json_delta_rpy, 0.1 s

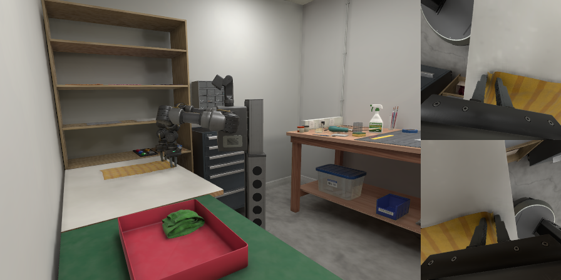R 551 -208 13, 1 0 -100, -86 -51 -1, 19. L 448 -32 13, 1 0 -100, 86 51 1, 20. Base. Camera 163 1585 461, 1 -99 -17, -100 -1 -3

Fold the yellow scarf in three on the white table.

{"right": {"position": {"x": 0.5, "y": 0.3, "z": 0.0}, "grip": 0.12}, "left": {"position": {"x": 0.4, "y": 0.2, "z": 0.0}, "grip": 0.12}}
